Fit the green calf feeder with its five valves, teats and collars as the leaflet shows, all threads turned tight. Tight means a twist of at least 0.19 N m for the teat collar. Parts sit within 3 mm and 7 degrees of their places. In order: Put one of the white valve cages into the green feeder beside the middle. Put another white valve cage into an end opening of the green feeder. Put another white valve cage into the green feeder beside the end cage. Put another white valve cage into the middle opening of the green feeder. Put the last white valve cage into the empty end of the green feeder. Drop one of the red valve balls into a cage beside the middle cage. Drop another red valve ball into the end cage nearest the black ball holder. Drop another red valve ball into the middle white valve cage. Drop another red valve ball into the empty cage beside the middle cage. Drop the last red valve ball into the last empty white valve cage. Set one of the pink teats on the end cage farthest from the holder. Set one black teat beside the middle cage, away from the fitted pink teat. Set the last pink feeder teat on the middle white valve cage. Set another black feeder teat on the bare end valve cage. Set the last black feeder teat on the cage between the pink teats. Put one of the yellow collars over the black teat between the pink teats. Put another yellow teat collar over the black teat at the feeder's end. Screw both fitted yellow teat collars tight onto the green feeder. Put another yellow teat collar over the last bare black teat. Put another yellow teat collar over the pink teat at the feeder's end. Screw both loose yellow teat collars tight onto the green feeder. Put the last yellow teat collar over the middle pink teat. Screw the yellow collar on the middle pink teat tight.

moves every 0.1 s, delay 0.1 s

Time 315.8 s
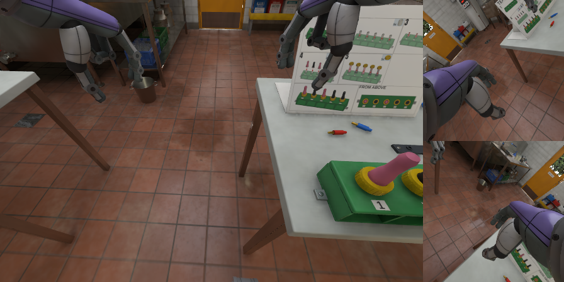C550 R537534315500600500462500592059t515510624i524584625m506584625r490540566e603530277 L458539314500600500451500413060t516491624i524416626m506416625r490460566e391538272 E500550

B474460500
B475461499
B476461499
B477463500
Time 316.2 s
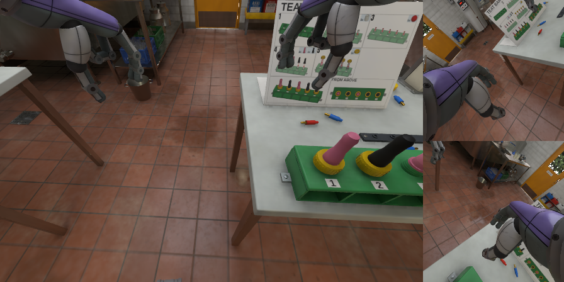C550 R537534315500600500462500592059t515510624i524584625m506584625r490540566e603530277 L458539314500600500451500413060t516491624i524416626m506416625r490460566e391538272 E500550

B478464500
B479466500
B480469500
B482471500
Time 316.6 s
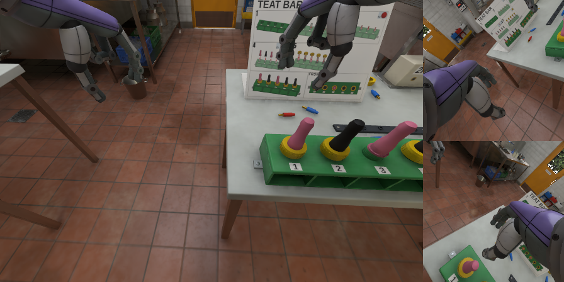C550 R537534315500600500462500592059t515510624i524584625m506584625r490540566e603530277 L458539314500600500451500413060t516491624i524416626m506416625r490460566e391538272 E500550

B483473500
B485475500
B486478500
B488481499
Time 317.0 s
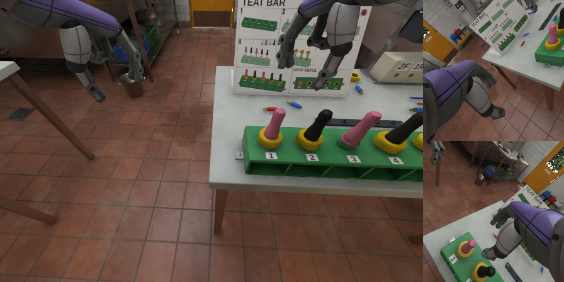C550 R537534315500600500462500592059t515510624i524584625m506584625r490540566e603530276 L458539314500600500451500413060t516491624i524416626m506416625r490460566e392538271 E500550

B489484499
B492487500
B494490500
B496493500
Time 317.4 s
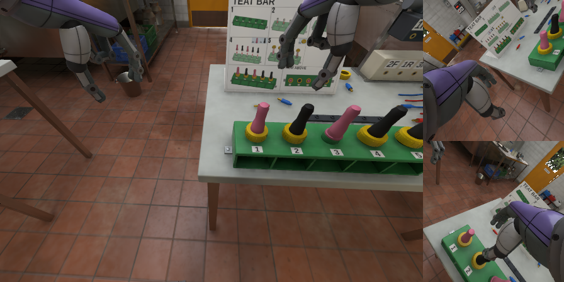C550 R537533315500600500462500592059t515510624i524584625m506584625r490540566e604530276 L458539314500600500451500413060t516491624i524416626m506416625r490460566e392538271 E500550

B497496500
hold
hold
hold
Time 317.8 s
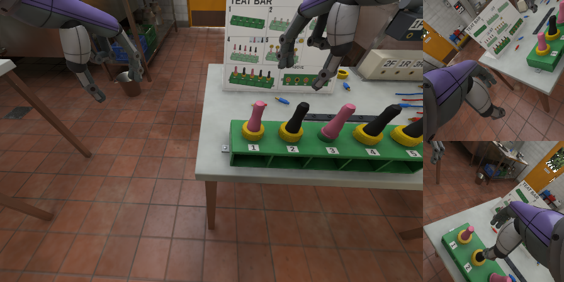C550 R537533315500600500462500592059t515510624i524584625m506584625r490540566e605530275 L458539314500600500451500413060t516491624i524416626m506416625r490460566e393538271 E500550

hold
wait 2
B501499499
B502496498
B504492497
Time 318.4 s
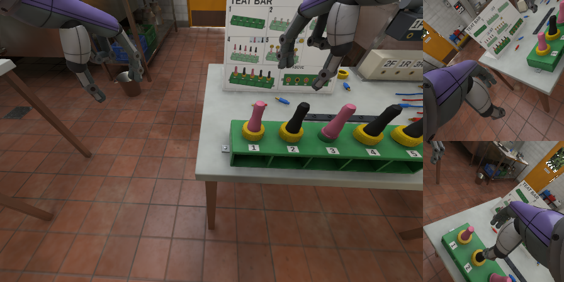C550 R537533315500600500462500592059t515510624i524584625m506584625r490540566e605530275 L458539314500600500451500413060t516491624i524416626m506416625r490460566e393538271 E500550

B506488495
B508485494
B510481492
B512478491
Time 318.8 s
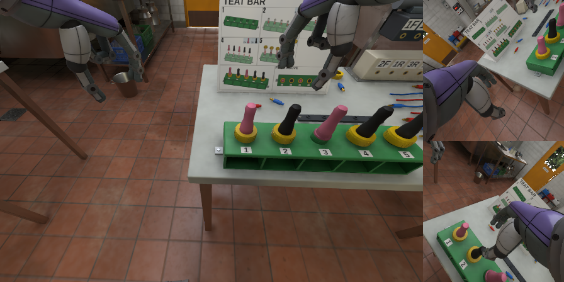C550 R537533315501600500462500592059t515510624i524584625m506584625r490540566e605530275 L458539314500600500451500413060t516491624i524416626m506416625r490460566e393538271 E500550

B513475490
B514473489
B515471487
B517468486
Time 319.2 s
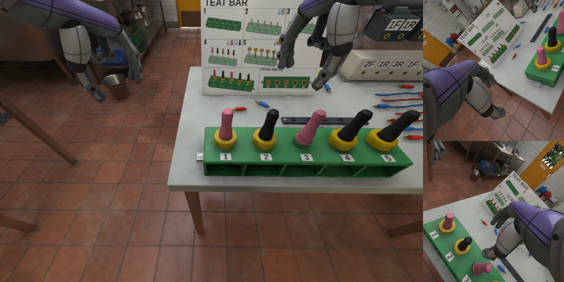C550 R537534315500600500462500592059t515510624i524584625m506584625r490540566e605530275 L458539314500600500451500413060t516491624i524416626m506416625r490460566e393538271 E500550

B518465485
B519464485
B520462484
B521461484
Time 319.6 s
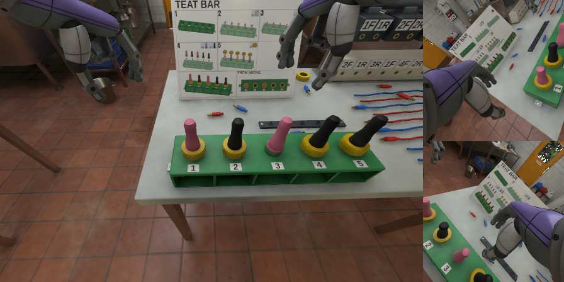C550 R537534315500600500462500592059t515510624i524584625m506584625r490540566e605530275 L458539314500600500451500413060t516491624i524416626m506416625r490460566e393538271 E500550

B521460483
B521459483
B521457482
B522457482
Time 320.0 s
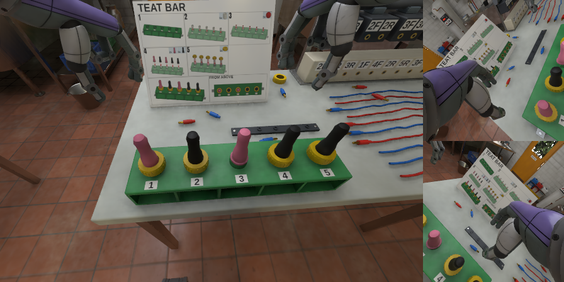C550 R537533315501600500462500592059t515510624i524584625m506584625r490540566e605530275 L458539314500600500451500413060t516491624i524416626m506416625r490460566e393538271 E500550

B521459483
B522459483
B521460483
B521460483
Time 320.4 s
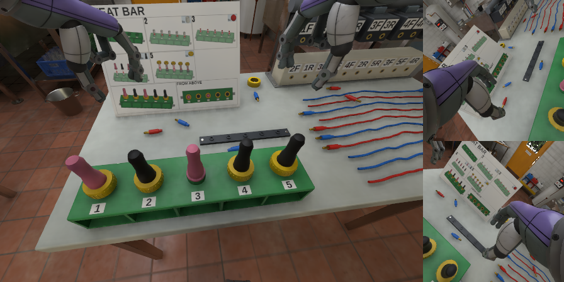C550 R537534315500600500462500592059t515510624i524584625m506584625r490540566e605530275 L458539314500600499451499413060t516491624i524416626m506416625r490460566e393538271 E500550

B519462484
B518465485
B518466485
B517468486
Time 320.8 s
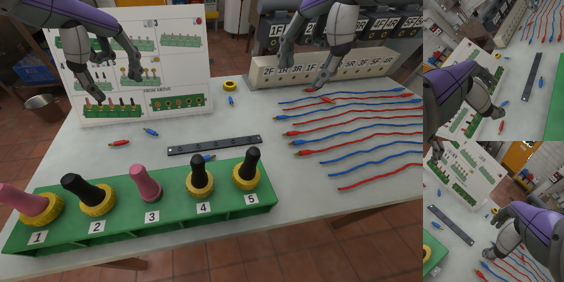C550 R537534315500600500462500592059t515510624i524584625m506584625r490540566e605530275 L458539314500600500451499413060t516491624i524416626m506416625r490460566e393538271 E500550

B515471488
B513474489
B512477491
B511479491
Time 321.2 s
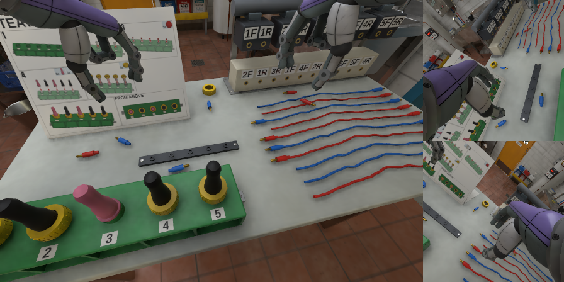C550 R537534315500600500462500592059t515510624i524584625m506584625r490540566e605530275 L458539314500600499451499413060t516491624i524416626m506416625r490460566e393538271 E500550

B509483493
B507486494
B506490496
B504493497
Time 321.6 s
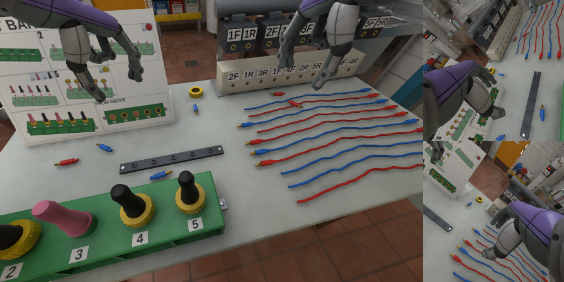C550 R537534315500600500462500592059t515510624i524584625m506584625r490540566e605530275 L458539314500600500451499413060t516491624i524416626m506416625r490460566e393538271 E500550

hold
hold
hold
hold
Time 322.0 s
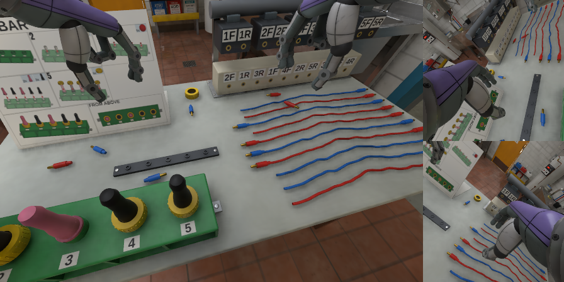C550 R537534315500600500462500592059t515510624i524584625m506584625r490540566e605530275 L458539314500600500451499413060t516491624i524416626m506416625r490460566e393538271 E500550

hold
hold
hold
L508505507500495500500
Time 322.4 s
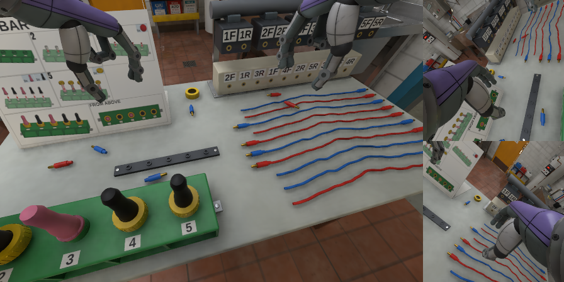C550 R537534315500600500462500592059t515510624i524584625m506584625r490540566e605530275 L458539314500600500451500413060t516491624i524416626m506416625r490460566e393538271 E500550

L517510516501490500500t499499500
L526516525501486500500e521499521
L530518532500483500500e523495523
L528518539500480500500
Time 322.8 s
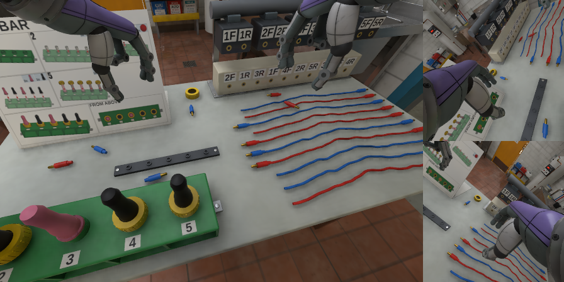C550 R537534315501600500462500592059t515510624i524584625m506584625r490540566e605530275 L464542319500600500461500408060t515491624i524416626m506416625r490460566e398538276 E500550

L523516544501480500500
L518515549501479500500
L514513550501479500500
L511511551501480500500
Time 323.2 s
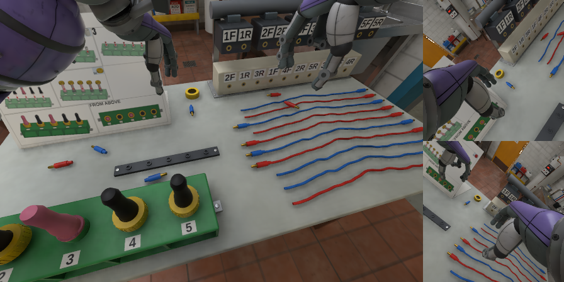C550 R537534315501600500462500592059t515510624i524584625m506584625r490540566e605530275 L474549337500600499489499401059t515490624i524416626m506416625r490460566e411538286 E500550

L509510551501480500500
L508511552501480500500
L507514551501479500500e539492514
L507519550502479500500e542491513
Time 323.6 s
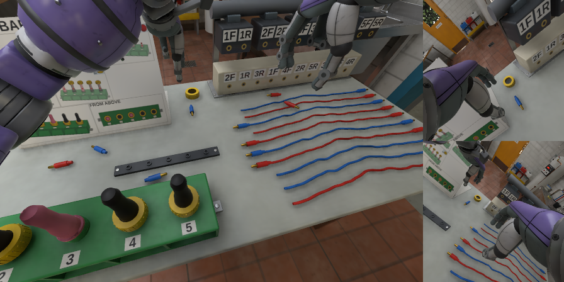C550 R537534315501600500462500592059t515510624i524584625m506584625r490540566e605530275 L478554358500600499517499401059t515490624i524416626m506416625r490460566e426536294 E500550

L506524547502480500500
L505532540501480500500
L503538531501481500500
L502537519501484500500
